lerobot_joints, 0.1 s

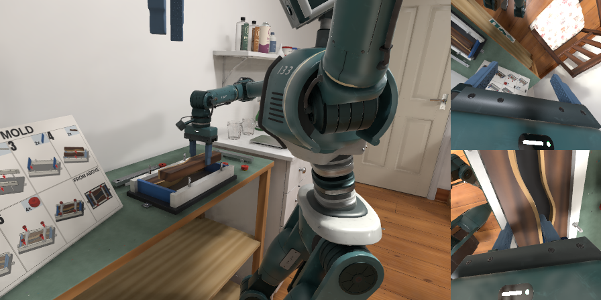R joints 71 66 -82 129 -102 87 3, 340 -244 936, 0 1 -100, 87 -49 -1, 53. L joints -11 136 47 101 -38 103 -138, 332 251 1308, 0 0 -100, 0 100 0, 110. Torso joints 431. Base. Camera 223 721 1262, 3 -96 -28, -100 -4 4
{"right_j1.pos": 71.1, "right_j2.pos": 65.8, "right_j3.pos": -82.4, "right_j4.pos": 129.2, "right_j5.pos": -101.7, "right_j6.pos": 87.1, "right_j7.pos": 2.7, "right_grip.pos": 48, "left_j1.pos": -10.9, "left_j2.pos": 136.0, "left_j3.pos": 46.9, "left_j4.pos": 100.8, "left_j5.pos": -38.4, "left_j6.pos": 103.2, "left_j7.pos": -138.4, "left_grip.pos": 100, "t1.pos": 431.4, "forward.pos": 0.0, "left.pos": 0.0, "turn_left.pos": 0.0}

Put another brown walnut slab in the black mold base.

{"right_j1.pos": 69.7, "right_j2.pos": 65.9, "right_j3.pos": -83.0, "right_j4.pos": 128.9, "right_j5.pos": -103.5, "right_j6.pos": 85.5, "right_j7.pos": 2.7, "right_grip.pos": 39, "left_j1.pos": -10.9, "left_j2.pos": 135.9, "left_j3.pos": 46.8, "left_j4.pos": 100.9, "left_j5.pos": -38.4, "left_j6.pos": 103.2, "left_j7.pos": -138.4, "left_grip.pos": 100, "t1.pos": 431.5, "forward.pos": 0.0, "left.pos": 0.0, "turn_left.pos": 0.0}
